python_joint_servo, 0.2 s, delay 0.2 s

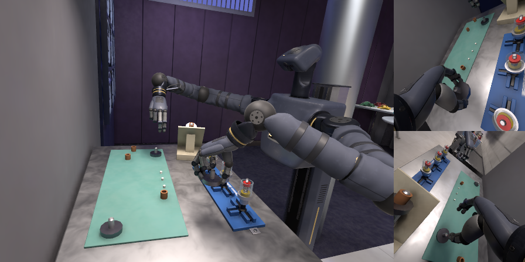R joints 97 50 -82 79 120 -79 -49, 569 -228 1009, -1 1 -100, 19 98 1, 61, tips 15 9 125, 24 85 125, 6 85 125, -10 40 66, -21 39 60. L joints 77 61 -58 111 88 -74 4, 516 219 985, 1 0 -100, -71 70 -1, 44, tips 15 -17 124, 24 -76 125, 6 -76 125, -10 -43 56, -22 -42 51. Torso joints 599. Base. Camera 777 749 1281, -35 -90 -27, -94 34 8
right.servo_j([1.691, 0.877, -1.433, 1.386, 2.098, -1.381, -0.850])
right.gripper.move(0.061)
right.move_thumb(0.015, 0.009, 0.125)
right.move_index(0.024, 0.085, 0.125)
right.move_middle(0.006, 0.085, 0.125)
right.move_ring(-0.010, 0.040, 0.066)
right.move_little(-0.021, 0.039, 0.060)
left.servo_j([1.336, 1.064, -1.015, 1.937, 1.538, -1.285, 0.063])
left.gripper.move(0.044)
left.move_thumb(0.015, -0.017, 0.124)
left.move_index(0.024, -0.076, 0.125)
left.move_middle(0.006, -0.076, 0.125)
left.move_ring(-0.010, -0.043, 0.056)
left.move_little(-0.022, -0.042, 0.051)
torso.move(0.599)
base.move(0.000, 0.000, 0.000)

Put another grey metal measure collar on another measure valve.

right.servo_j([1.542, 0.869, -1.439, 1.298, 2.072, -1.330, -1.047])
right.move_thumb(0.015, 0.009, 0.124)
left.servo_j([1.334, 1.289, -0.929, 2.206, 1.635, -1.306, 0.214])
left.gripper.move(0.028)
left.move_thumb(0.016, -0.032, 0.121)
left.move_index(0.023, -0.069, 0.124)
left.move_middle(0.006, -0.066, 0.123)
left.move_little(-0.021, -0.042, 0.051)
torso.move(0.600)
